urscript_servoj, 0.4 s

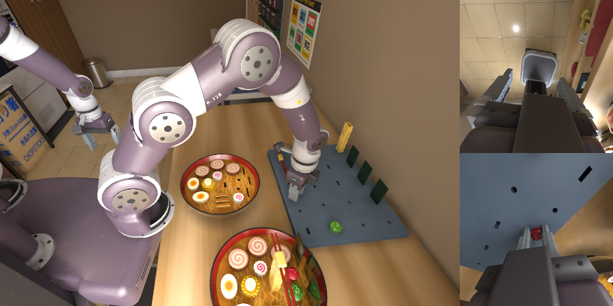R joints 64 36 16 97 0 31 59, 241 -562 36, 1 -1 -100, -83 55 -1, 24. L joints -21 1 36 111 0 33 21, 341 78 104, 0 0 -100, 0 -100 0, 94. Torso joints 647. Base. Camera -208 -423 594, 74 10 -67, 10 -99 -3
servoj([1.1212, 0.6244, 0.2711, 1.6855, 0.0076, 0.5497, 1.0258]) # right
rq_move(189) # right
servoj([-0.3730, 0.0180, 0.6213, 1.9294, 0.0022, 0.5725, 0.3708]) # left
rq_move(0) # left
set_torso([0.647])
set_base([0.000, 0.000, 0.0000])

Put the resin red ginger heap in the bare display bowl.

servoj([1.1054, 0.5014, 0.2451, 1.7509, 0.0062, 0.6324, 1.0430]) # right
rq_move(255) # right
servoj([-0.3715, 0.0174, 0.6215, 1.9302, 0.0030, 0.5720, 0.3686]) # left
set_base([0.000, 0.000, 0.0001])
